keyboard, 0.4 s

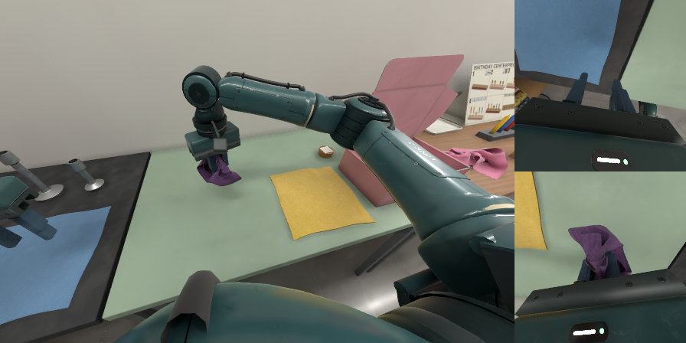R -98 304 339, 0 100 1, -82 0 -57, 17. L -423 301 157, 0 100 -1, 96 0 27, 45. Base. Head -16 42. Camera 1241, 0 67 74, 100 0 0

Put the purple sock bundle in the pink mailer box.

R> d9 r5 w2 x6
